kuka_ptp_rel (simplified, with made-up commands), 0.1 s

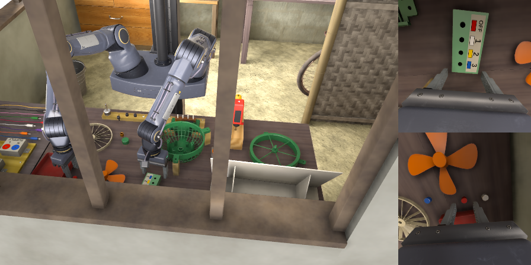R joints 14 68 20 54 -43 64 -64, 641 -243 61, 0 0 -100, 98 -20 0, 40. L joints -10 71 1 66 -28 50 21, 588 70 26, 0 0 -100, -16 -99 0, 80. Torso joints 575. Base. Camera 1465 325 1085, -73 -7 -68, -10 99 1

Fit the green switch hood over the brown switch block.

L: PTP_REL {A1 0.08, A2 0.14, A3 -0.02, A4 -0.12, A5 -0.01, A6 0.01, A7 -0.07}
L: GRIP(51.0)
